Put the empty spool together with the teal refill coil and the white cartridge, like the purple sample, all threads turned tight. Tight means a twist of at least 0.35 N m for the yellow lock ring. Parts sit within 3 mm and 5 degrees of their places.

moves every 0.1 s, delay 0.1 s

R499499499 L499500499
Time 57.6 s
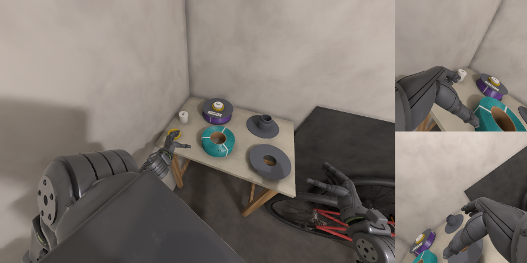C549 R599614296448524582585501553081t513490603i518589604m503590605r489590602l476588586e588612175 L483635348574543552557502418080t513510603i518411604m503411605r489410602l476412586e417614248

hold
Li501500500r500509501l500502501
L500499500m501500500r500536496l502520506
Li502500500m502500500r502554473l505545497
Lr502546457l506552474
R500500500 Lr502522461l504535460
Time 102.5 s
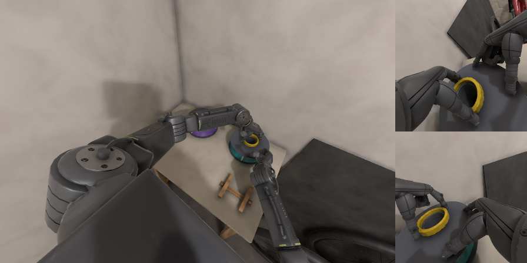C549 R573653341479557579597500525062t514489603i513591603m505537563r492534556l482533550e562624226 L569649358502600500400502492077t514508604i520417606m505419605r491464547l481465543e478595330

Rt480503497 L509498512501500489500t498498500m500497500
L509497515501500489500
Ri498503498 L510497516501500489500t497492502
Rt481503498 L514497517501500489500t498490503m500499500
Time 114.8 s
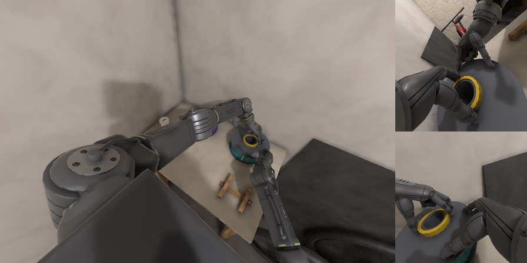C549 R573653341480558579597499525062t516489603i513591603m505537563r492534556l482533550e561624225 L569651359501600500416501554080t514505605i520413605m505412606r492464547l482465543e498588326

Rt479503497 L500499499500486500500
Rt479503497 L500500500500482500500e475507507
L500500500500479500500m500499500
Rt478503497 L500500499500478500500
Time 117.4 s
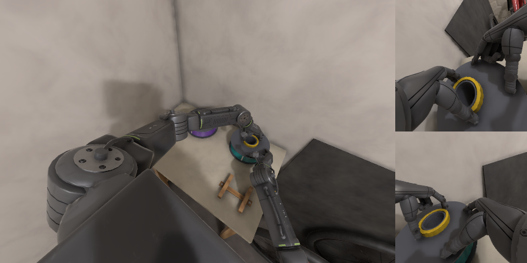C549 R574653341480558579597499525063t516489603i513591603m505537563r492534556l482533550e561624225 L570651358500600500400500492074t513505605i520419605m505419605r492466555l482467550e479593331

L500500499500501500500l501500498
Ri497502498 L500500499500504500500t501460498i498524499m500521497r500500498l501499498
Ri497502498 L500500499500507499500r500500498
Ri497502498 L500500499500510500500r500500498l500500498
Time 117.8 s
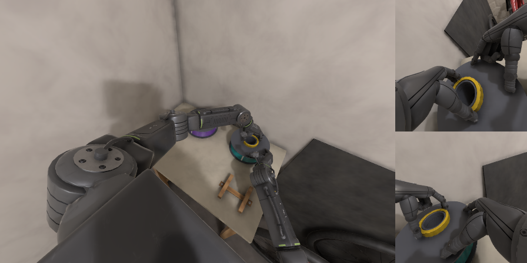C549 R574653341480558579597499525063t516489603i513591603m505537563r492534556l482533550e561624225 L570651358499600500400499494071t514504605i520420605m505420605r492466552l483467547e480593331

L500500500500511500500r500500498l500500498
Rt482503498 L500500500500512500500
L500500500500512500500m501521498r500500498l500500498
L499500499500512500500
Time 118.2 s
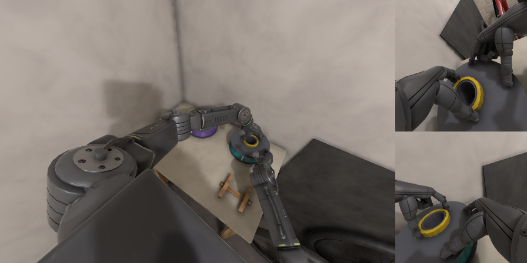C549 R574653341480558579597499525063t516489603i513591603m505537563r492534556l482533550e561624225 L570651359500600500400500505071t515504605i520420605m504420605r492466550l482467545e481593330

L499500499500511500500t496461498r500499498l500499499
Ri497503498 L499500499500509500500
Rt483503498 L499500499500507500500t493461498l500499499
L499500499500506500500
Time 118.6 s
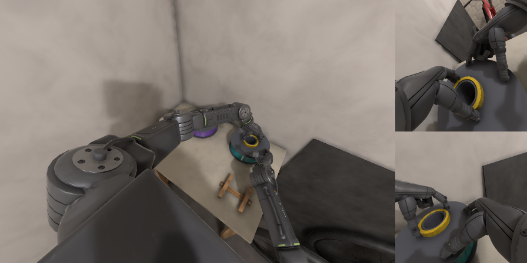C549 R573653341480558579597499525063t516489603i513591603m505537563r492534556l482533550e561624225 L570651359500600500401500517071t518504605i518420605m504420605r492466548l482466544e484592330

Rt484502499 L499500499500506500500t491461498r499499499l500499499
R500500500500500500500t485502499 L500500499500499500500
Rt486502499 Lt489461498i501524500
Rt486502499
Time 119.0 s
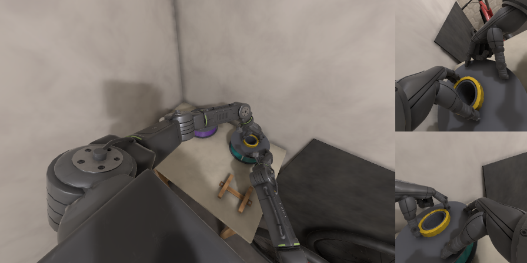C549 R573653341480558579597500524062t514489603i512591603m505537563r492534556l482533550e561624225 L570651359500600500402500518071t517504605i518420605m504421605r491465547l482465543e485592329

Ri499503498 Lt489460498m502520498r500499500
Rt488502499i500503498
Ri501503498 Lt495476501i500514500m501512499
R501502498t489503499i501503498 Lt500496501i500502500m500502500r500501500
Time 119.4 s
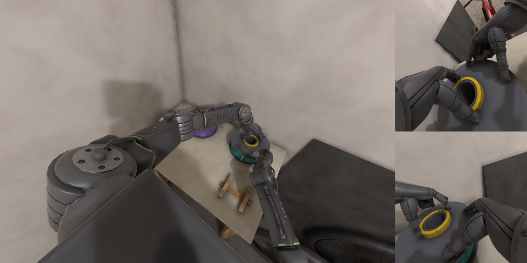C549 R573652341480557579597500524063t512489603i511591603m505537563r492534556l482533550e561624225 L570651358500600500401500517071t515504605i520420605m505420605r491464547l482465543e484592329

Ri501503498 L499499500t501500500i500499500m499499500r500501500
Ri501503498 Lt500501500i500498500m499499500
Ri501503498 Lt499501500i500498500m500498500
Rt489504500i501500500 Lt499502499i500498500m500498500
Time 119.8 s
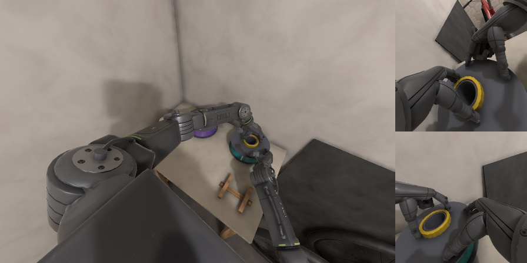C549 R573652341480557579597500524063t512488603i512591603m505537563r492534556l482533550e561624225 L570651358500600500402500518076t516507605i520417605m504418605r491465547l482465543e484592329

Ri501499501 Lt498503499i499496500m500492500r500500501l500501502
Rt489505500 Lt498503499m501493500r500501503l500501503
Rt490505500 Lt498502499i500497500r500501506l500502505
Rt491505500 Li501497500l500500503
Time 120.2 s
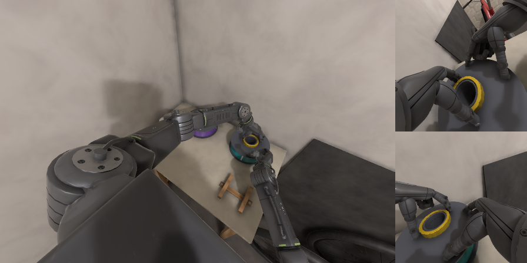C549 R573652341480557579597501525062t511489603i513589604m505537563r492534556l482533550e561624225 L569651358500600500402500518080t514510604i519413605m504411605r492466549l481466545e484592329

Lt499501500l500500503
Lr500500502
Lr500500502
Rt491505500 Ll501500501
Lr500500502
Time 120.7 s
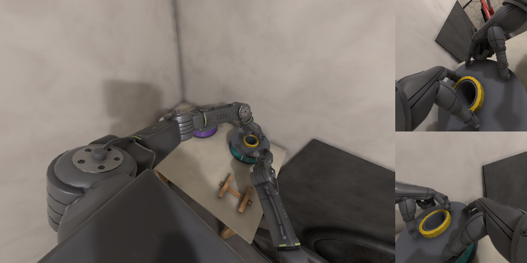C549 R573652341479557579597501525062t512489603i513589604m505537563r492534556l482533550e561624225 L569651358500600500402500518080t513511603i520412605m505410605r492466555l482466549e484592329

Rt492505500 Lr500500501
hold
Rt493505500 Ll500501501
Rt494505501
hold
Rt495505501
Rt496505500
hold
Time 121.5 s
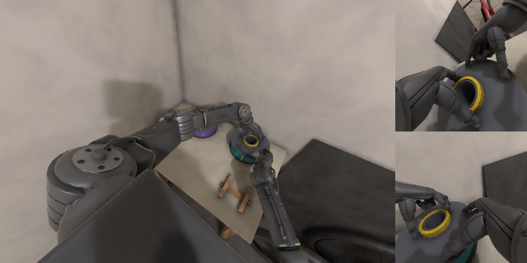C549 R573653341480558579597500525062t513489603i513589604m505537563r492534556l482533550e561624225 L569651358500600500402500518080t513511603i520412605m505410605r492466555l482467550e484592329

Rt496505500
R500499499t496505500 L500498499
R500495499t497504500 L500492499
R501488499t497504500 L499485499
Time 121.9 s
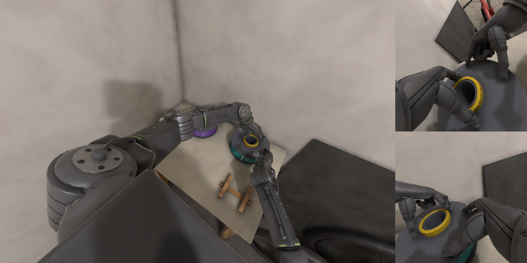C549 R573652341480558579597500525059t514492603i513589604m505537563r492534556l482533550e561624225 L570651358500600500402500518080t513511603i520412605m505410605r492466555l482467550e484592329

R504477497500501499500 L496475500500498499500
R509468493500502498500t500498501 L491472501499495498500
R518463487499504497500t501496501e516497494 L484477503499491497500
R528464481498506496500e520497491 L477487506498487495500
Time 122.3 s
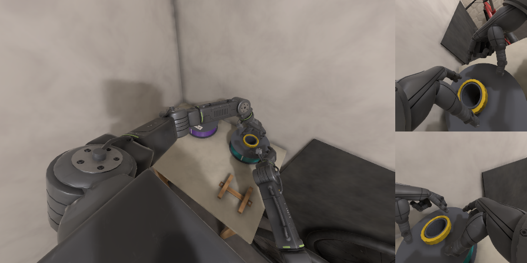C549 R575645339482558579597499523058t511493604i513589604m505537563r492534556l482533550e562624224 L568643359501600499401501515080t513511603i520412605m505410605r492466555l482467550e480591331

R539468476498508495500t501497499e523496488 L471495508497483494500
R545471473498509494500 L466499510496480492500
R548474472497509494500t501499500e526494485 L463501511496478492500
R546476472497509494500e528492486 L461501511497477492500
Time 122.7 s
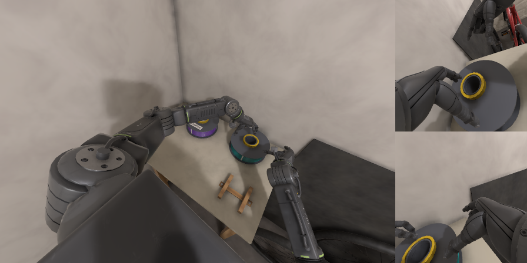C549 R586636333491561579599494516061t512489603i513589604m505537563r492534556l482533550e569623220 L560642362507600498400507498080t513511603i520412605m505410605r492466555l482467550e467591333

R542478475498508495500 L461501511497477492500
R535482479498507496500 L461502511497477491500
R525487485499505497500 L461502511496477491500
R516492490499504498500 L460502511496477491500
